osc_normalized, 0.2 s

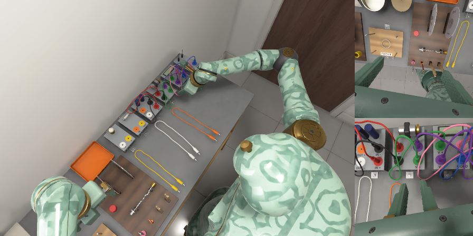R 585 -235 108, 46 14 -88, 31 -95 1, 24. L 416 329 314, 0 0 -100, 0 -100 0, 110. Base. Camera 215 219 974, 30 -34 -89, -74 -67 0

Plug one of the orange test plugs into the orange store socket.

[-0.281, 0.068, 0.037, -0.085, 0.274, -0.064, 0.56, 0.000, 0.000, 0.000, 0.000, 0.000, 0.000, -1.00, 0.000, 0.000, 0.000]
